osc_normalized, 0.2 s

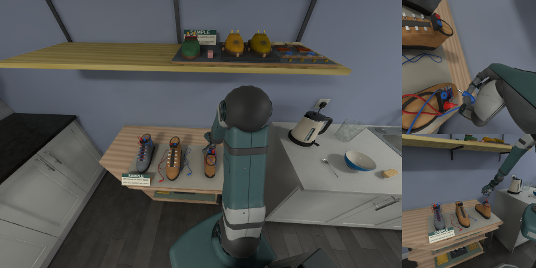R 517 -175 247, 2 -29 -96, 100 0 2, 1, tips 18 35 107, 19 56 107, 6 46 62. Base. Head -25 44. Camera 15 138 900, 65 -31 -69, -43 -90 0

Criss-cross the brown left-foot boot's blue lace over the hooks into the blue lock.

[0.019, -0.009, -0.023, -0.150, -0.053, 0.149, 0.99, 0.000, 0.000, 0.000, 0.000, 0.000, 0.000, 0.000, 0.000, 0.000, 0.000, 0.000, 0.000, 0.000, 0.000]
